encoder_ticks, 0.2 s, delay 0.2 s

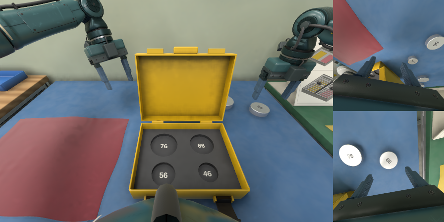R joints 111 57 -103 86 -80 96 -151, 496 -354 912, 0 -1 -100, -1 -100 1, 90. L joints 107 29 -99 62 126 -100 79, 525 158 946, -27 -27 -92, 69 -72 1, 70. Torso joints 249. Base. Head 0 42. Camera 113 0 1184, 74 0 -67, 0 -100 0
3308,2694,882,3028,1143,3142,332,90,3264,2372,917,2751,3483,909,2951,70,249,0,0,2048,2048,2525

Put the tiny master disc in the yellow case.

3295,2678,881,2990,1134,3130,302,90,3167,2173,952,2420,3515,904,2962,70,249,0,0,2048,2048,2524
